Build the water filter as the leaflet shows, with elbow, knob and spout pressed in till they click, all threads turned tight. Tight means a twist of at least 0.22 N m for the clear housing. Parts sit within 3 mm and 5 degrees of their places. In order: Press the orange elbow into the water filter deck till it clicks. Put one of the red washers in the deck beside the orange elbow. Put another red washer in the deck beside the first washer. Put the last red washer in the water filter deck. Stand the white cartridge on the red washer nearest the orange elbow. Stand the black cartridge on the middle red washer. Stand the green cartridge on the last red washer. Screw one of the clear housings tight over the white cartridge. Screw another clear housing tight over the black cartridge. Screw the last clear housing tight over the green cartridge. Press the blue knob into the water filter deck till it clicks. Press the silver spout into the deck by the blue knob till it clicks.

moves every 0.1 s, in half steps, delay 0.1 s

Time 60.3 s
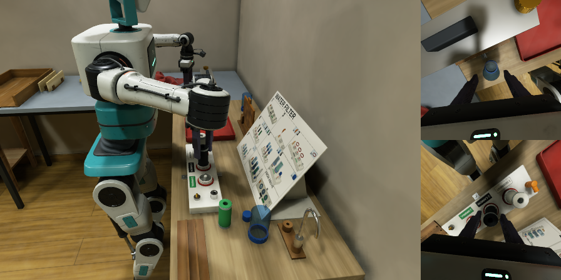C531 R496637454500600499562501578056e501557381 L473632594500600500485500401076e401570614

R522456471500496500500
R530470444501494501500
R534486420501492501500
R528498407500490500500e430498423
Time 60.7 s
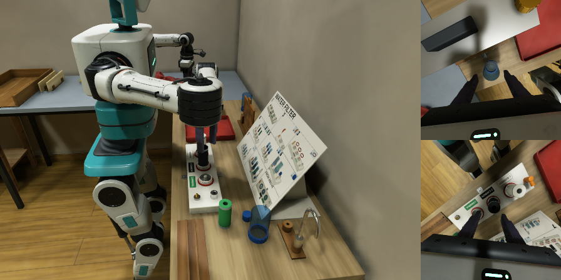C531 R502628445500600500559500581060e492554368 L473632594500600500485500401076e401570614

R520504406499488499500e427498432
R519508404499488499500
R521510403499488501500
R522510404499488501500
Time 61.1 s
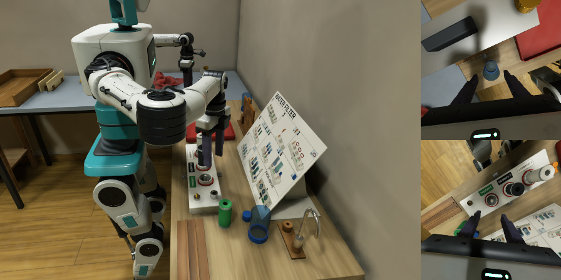C531 R506629424500600501552499585060e474555354 L473632594501600500485500401076e401570614

R522510404499488499500
R521510403499488499500
R518510406499488499500
R517510417500490500500
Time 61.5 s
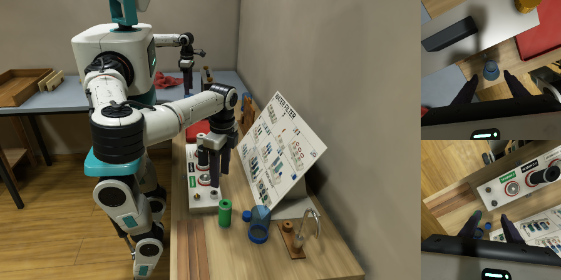C531 R511632402500600501544499590060e458557346 L473632594501600500485500401076e401570614

R517510434499494501500
R509512463
R503510489
R500506500499500499500
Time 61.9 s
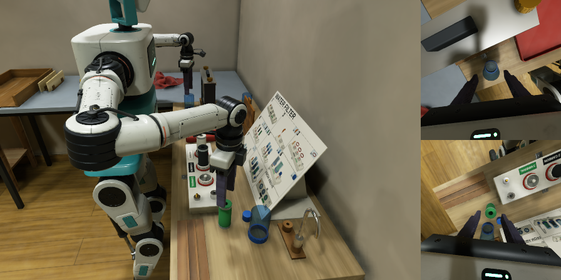C531 R513634391499600501540500592060e454558345 L473632594500600500485500401076e401570614

hold
hold
hold
R501526501
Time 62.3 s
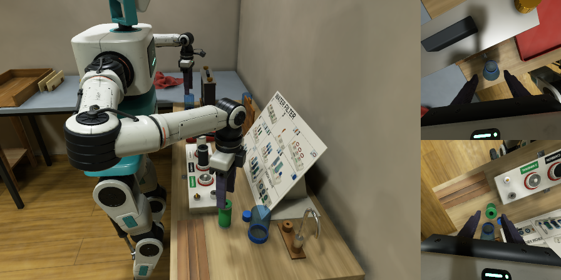C531 R514635391500600500540500592060e454558345 L473632594500600500485500401076e401570614

R500550503
R500550503
R500542503499498499500
R500530500
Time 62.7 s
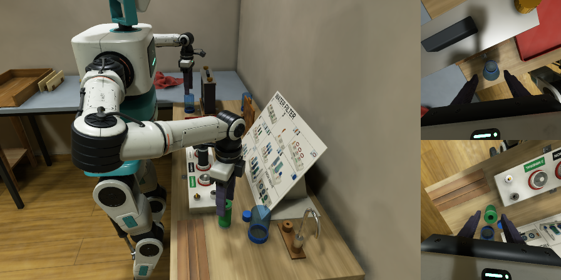C531 R514644391500600500540500592060e456559346 L473632594500600500485500401076e401570614

R500520500500500500500
R500510500
hold
hold
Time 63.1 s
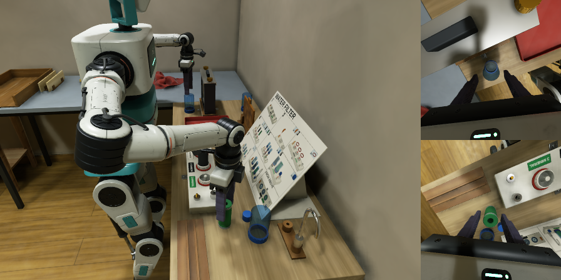C531 R514648391500600500540500592060e457560346 L473632594500600500485500401076e401570614

R500500500500500500471
hold
hold
hold
hold
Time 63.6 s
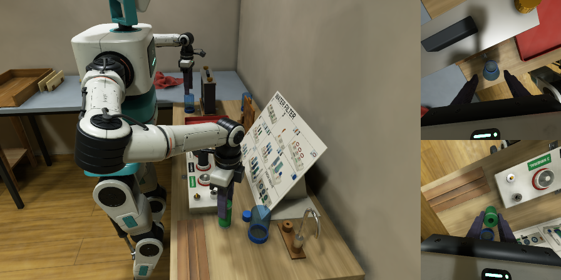C531 R514648391500600500540500592037e457560346 L473632594500600500485500401076e401570614

hold
R500500500500500500493
R500500500500500500504
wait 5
R497476500
R493450504
R487434521
R478432541
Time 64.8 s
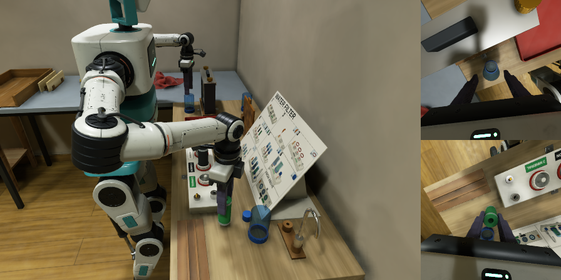C531 R512641392500600500540500592037e455559345 L473632594500600500485500401076e401570614

R475444563e522486506
R474464580e544484514 Le499492501
R473480587
R470490590
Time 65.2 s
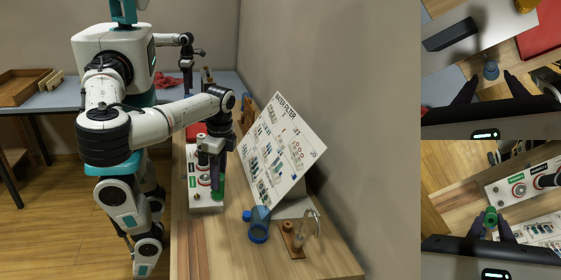C531 R508630405500600499540500592037e460556347 L473632594501600500485500401076e401569614

R470496593
R473502590
R476506579
R480508563e554494539
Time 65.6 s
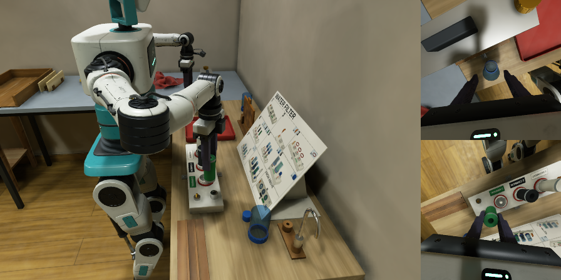C531 R501629427500600499540501592037e480555357 L473632594500600500485500401076e401569614

R488510537
R497510511
hold
hold
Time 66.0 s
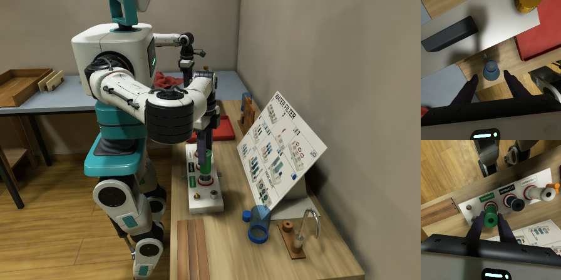C531 R498631434500600500540500592037e484555361 L473632594500600500485500401076e401569614

R500500500
hold
hold
R500504500500502500500
R499510501
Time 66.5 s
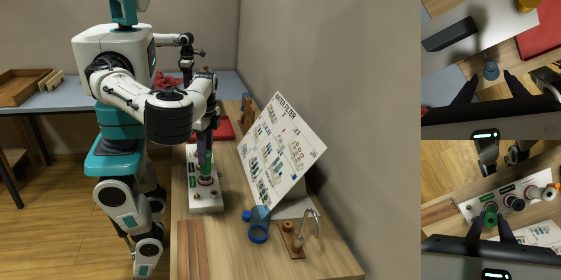C531 R499632433500600500540500592037e484555360 L473632594500600500485500401076e401569614

R499512501501500501500
R500510500
R500510500
R499510501
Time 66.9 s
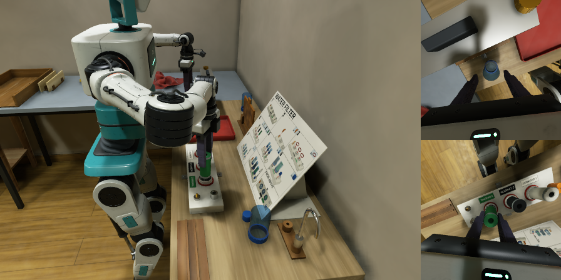C531 R498635433499600501540500592037e484557360 L473632594500600500485500401076e401569614

R499510501500500503500
R499510499
R497512500
R497512500500500500500
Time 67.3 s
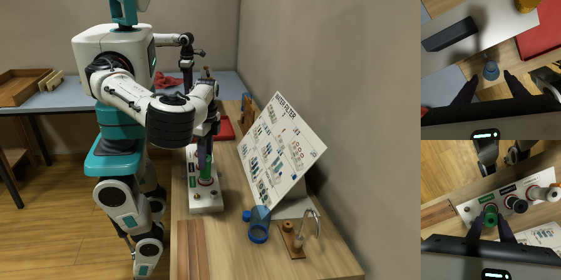C531 R498637434498600501540500592037e484557361 L473632594500600500485500401076e401569614

R497510500
R497510500
R500512500
R500510500
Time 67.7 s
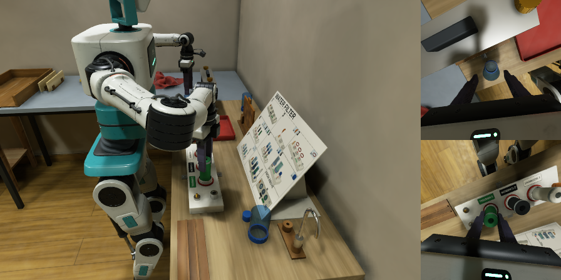C531 R498639434499600501540500592037e484559361 L473632594500600500485500401076e401569614

hold
hold
R499500499500500500520
hold
hold
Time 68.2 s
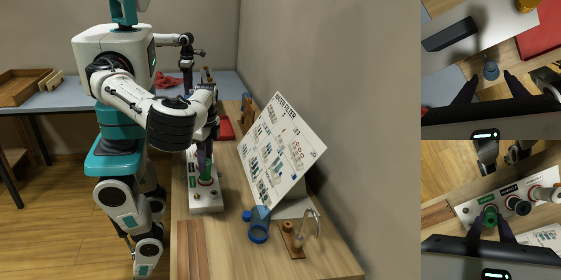C531 R498640433499600501540500592040e484559361 L473632594500600500485500401076e401569614

hold
hold
R501500501
hold
hold
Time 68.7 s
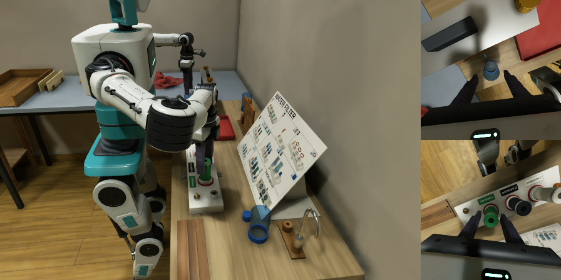C531 R498640433498600500540500592057e484559361 L473632594500600500485500401076e401569614

hold
L501522499e504506499
L503542497
L503544500499500501500
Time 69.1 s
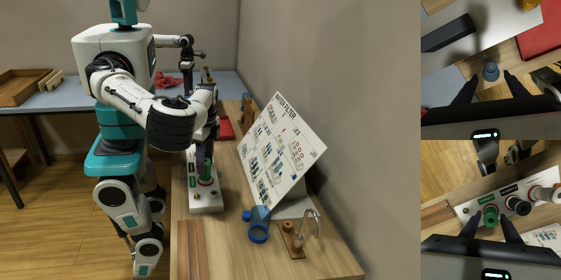C531 R498640434498600500540500592057e484559361 L474637594500600500485500401076e401570614

L500536500e507484504
L500526500e503486503
L500516500e501492501
L500508500
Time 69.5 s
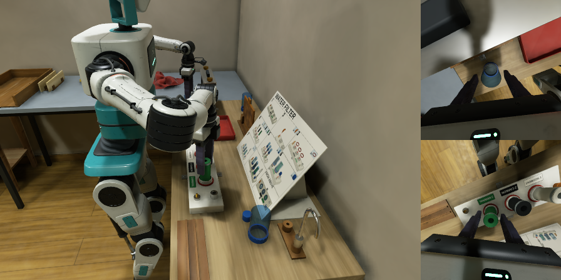C531 R498640434498600500540500592057e484559361 L474643594499600500485500401076e402567615

hold
hold
L500500500500500500472
hold
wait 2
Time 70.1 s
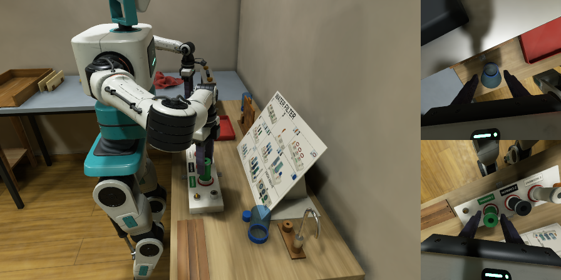C531 R498640434499600500540500592057e484559361 L474643594500600500485500401056e402567615

hold
hold
L500500500500500500492
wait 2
R500476500 L505482482500494500500
R501452499500500500520 L511462459500488500500
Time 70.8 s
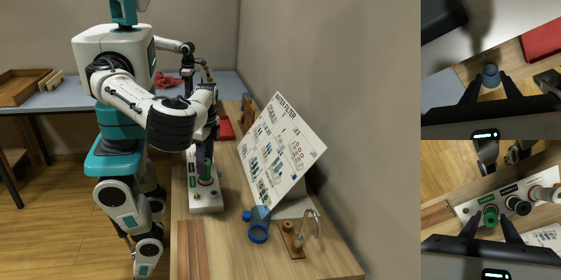C531 R498638434499600501540500592057e484558361 L474642592500600500487500401054e403566615

R514450492500498500500 L520456431500484500500
R532460481500496500500 L527458410500480500500
R549476459500494500500 L530460402500478500500
R559488438500490500500 L528462399499476499500
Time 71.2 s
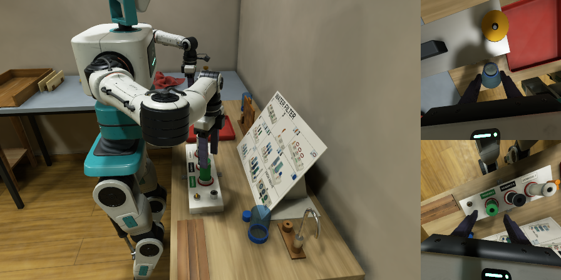C531 R503630430499600501538500592077e482555359 L479633577500600501499501400054e413562617

R560496424500488500500 L526464397499472499500e609442495
R554500418499488499500e457498472 L523466397497472500500
R553502416499488499500e464496479 L523466397499472501500
R554502418499488499500 L521468394499470501500
